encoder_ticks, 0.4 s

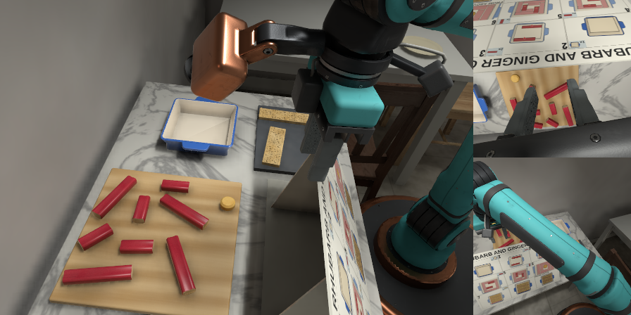R joints -39 9 65 -1 104 28, 575 415 312, 4 1 -100, -20 98 0, 38. Base. Camera 646 742 606, 6 -72 -69, -99 -15 7
1601,2148,2786,2037,3230,2364,38,0,0,2048

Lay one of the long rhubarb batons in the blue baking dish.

1680,2165,2799,2035,3107,2107,38,0,0,2048
